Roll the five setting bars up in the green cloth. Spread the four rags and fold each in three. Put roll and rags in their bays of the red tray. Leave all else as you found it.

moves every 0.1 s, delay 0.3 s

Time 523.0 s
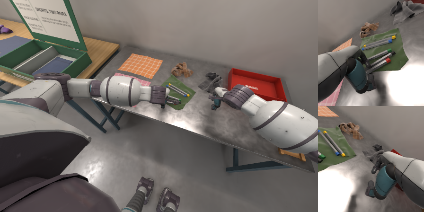C557 R587652351500600500527500596015t524533634i526583635m509554593e649589231 L510665362500600500481500402014t524466633i526418635m509446593e389593331 E524557

L499505495
L498505494
L498505494i500500501
L498505493
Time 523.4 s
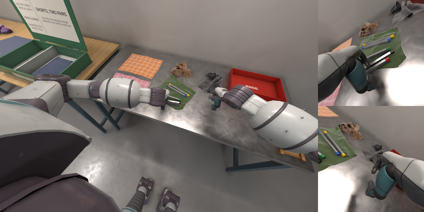C557 R587652351500600500527500596015t524533634i526583635m509554593e649589231 L509665360500600500481501402014t524466633i526418635m509446593e389594330 E524557

L498506493
L498507492
L498508492i500502500
L498509493e500500501
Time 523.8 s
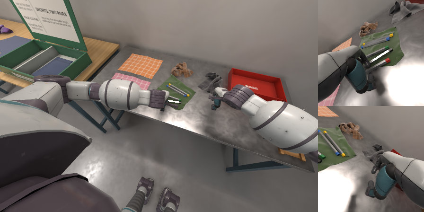C557 R587652351500600500527500596015t524533634i526583635m509554593e649589231 L509666358500600501480501402014t524466633i526417635m509446593e388595329 E524557

L498508495
Li500500501
hold
hold
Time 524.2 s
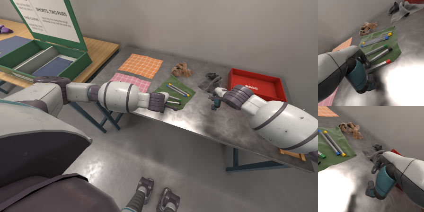C557 R587652351500600500527500596015t524533634i526583635m509554593e649589232 L508667355501600502481502402013t524466633i526419635m509446593e388595329 E524557

Li500498502
hold
Li499497502
hold
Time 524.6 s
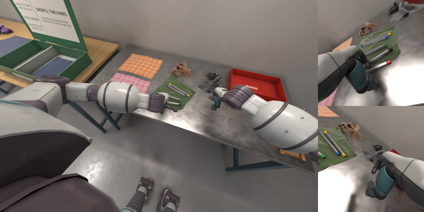C557 R587652351500600500527500596015t524533634i526583635m509554593e649589232 L508667354501600502480503402013t524466633i526420635m509446593e388595329 E524557

Li499497502
Li499497502
hold
hold
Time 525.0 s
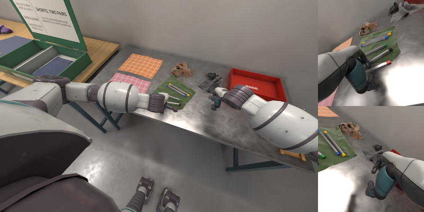C557 R587652351500600500527500596015t524533634i526583635m509554593e649589232 L508667354501600502480503402013t524466633i526419635m509446593e388595329 E524557

hold
hold
Li500498501
hold
hold
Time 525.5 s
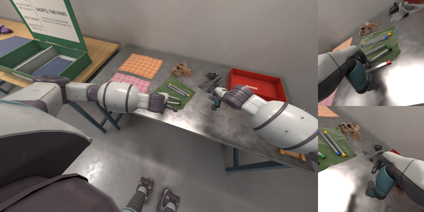C557 R587652351500600500527500596015t524533634i526583635m509554593e649589232 L508667354501600502481503402014t524466633i526418636m509446593e388595329 E524557

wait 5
L499505500497501501500
L499502500497502501500i500500501
L499501500498503501500
L499499500498504501500i500501500
L499499498498505500500
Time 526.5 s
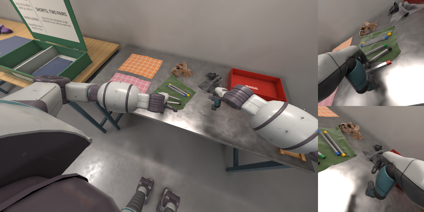C557 R587652351500600500527500596015t524533634i526583635m509554593e649589232 L508667354501600502480502402014t524466633i525417636m509446593e387595329 E524557

L498500497499505500500i500501499
L497502495500504500500
L497502494500503500500
L497503493499502500500
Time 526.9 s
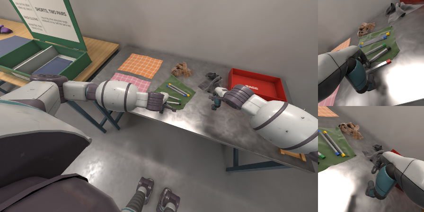C557 R587651351500600500527500596015t524533634i526583635m509554593e649589231 L507666353500600500475500403014t524466633i525417636m509446593e386593328 E524557

L498504494
L498504495
L499504495
L499504496
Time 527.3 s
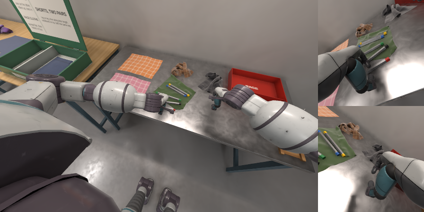C557 R587651351500600500527500596015t524533634i526583635m509554593e649589231 L507666351500600501471501404014t524466633i526418635m509446593e384592327 E524557

L499504497
hold
L500501500
hold
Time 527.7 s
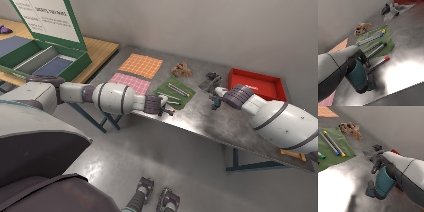C557 R587651351500600500527500596015t524533634i526583635m509554593e649589231 L506668348500600500470500404014t524466633i526418635m509446593e383593327 E524557

hold
L502501501
L503501502t500499500i500502500
Lt500496500i501505500
L501501500
Lt500496500i500505501
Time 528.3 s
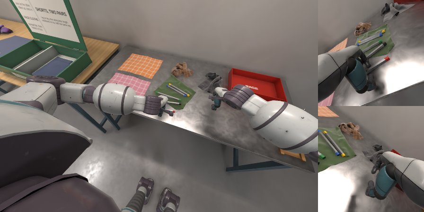C557 R587651351500600500527500596015t524533634i526583635m509554593e649589231 L506669348500600500470500404014t524466633i526418635m509446593e384593327 E524557

Li500504501
Lt500498500i500505501
L500501500t500498500i501505500
Lt500497500i501505500
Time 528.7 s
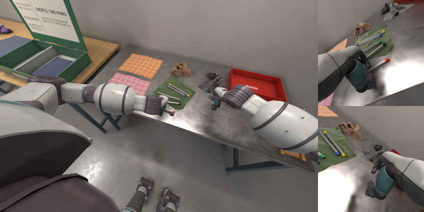C557 R587652351500600500527500596015t524533634i526583635m509554593e649589231 L507669349500600500470500404007t524462634i526424635m509446593e384594327 E524557

Lt500500499i500501499
Lt500498498i500502498m500500499
Lt500497498i500502498m500500496
Lt500496499i500504499
Lm500500496
